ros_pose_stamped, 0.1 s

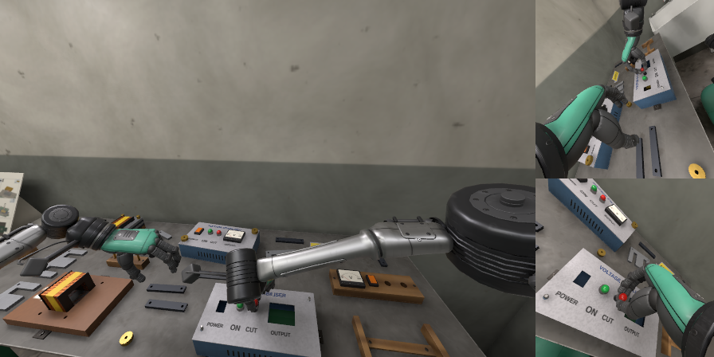R 414 84 97, -6 -4 -100, 100 0 -6, 12, tips 15 33 124, 23 59 125, 6 61 125, -10 42 56, -22 41 51. L 417 327 160, 9 -22 -97, -32 92 -24, 66, tips 15 -6 125, 24 -87 125, 6 -87 125, -10 -40 66, -21 -39 59. Base. Camera 126 11 542, 92 11 -38, 12 -99 -1
right_pose: {position: {x: 0.4140, y: 0.0840, z: 0.0969}, orientation: {x: -0.707, y: -0.707, z: 0.033, w: 0.008}}
right_gripper: {position: 0.0121}
right_thumb: {thumb_x: 0.0145, thumb_y: 0.0325, thumb_z: 0.1242}
right_index: {index_x: 0.0231, index_y: 0.0587, index_z: 0.1248}
right_middle: {middle_x: 0.0060, middle_y: 0.0606, middle_z: 0.1252}
right_ring: {ring_x: -0.0102, ring_y: 0.0425, ring_z: 0.0562}
right_little: {little_x: -0.0217, little_y: 0.0415, little_z: 0.0511}
left_pose: {position: {x: 0.4174, y: 0.3271, z: 0.1602}, orientation: {x: -0.168, y: 0.978, z: -0.119, w: 0.027}}
left_gripper: {position: 0.0662}
left_thumb: {thumb_x: 0.0152, thumb_y: -0.0060, thumb_z: 0.1246}
left_index: {index_x: 0.0237, index_y: -0.0871, index_z: 0.1253}
left_middle: {middle_x: 0.0064, middle_y: -0.0874, middle_z: 0.1252}
left_ring: {ring_x: -0.0099, ring_y: -0.0403, ring_z: 0.0663}
left_little: {little_x: -0.0211, little_y: -0.0391, little_z: 0.0594}
base: {forward: 0.0000, left: 0.0000, turn_left: 0.000}

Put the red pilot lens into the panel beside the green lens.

right_pose: {position: {x: 0.4137, y: 0.0835, z: 0.0952}, orientation: {x: -0.707, y: -0.706, z: 0.033, w: 0.008}}
right_gripper: {position: 0.0000}
right_thumb: {thumb_x: 0.0159, thumb_y: 0.0471, thumb_z: 0.1195}
right_index: {index_x: 0.0222, index_y: 0.0538, index_z: 0.1230}
right_middle: {middle_x: 0.0056, middle_y: 0.0522, middle_z: 0.1218}
right_ring: {ring_x: -0.0104, ring_y: 0.0424, ring_z: 0.0559}
right_little: {little_x: -0.0211, little_y: 0.0407, little_z: 0.0516}
left_pose: {position: {x: 0.4174, y: 0.3270, z: 0.1602}, orientation: {x: -0.167, y: 0.978, z: -0.119, w: 0.027}}
left_gripper: {position: 0.0665}
left_thumb: {thumb_x: 0.0153, thumb_y: -0.0060, thumb_z: 0.1246}
left_index: {index_x: 0.0236, index_y: -0.0873, index_z: 0.1253}
left_middle: {middle_x: 0.0064, middle_y: -0.0875, middle_z: 0.1252}
left_ring: {ring_x: -0.0100, ring_y: -0.0404, ring_z: 0.0660}
left_little: {little_x: -0.0208, little_y: -0.0390, little_z: 0.0594}
base: {forward: 0.0002, left: 0.0001, turn_left: 0.000}
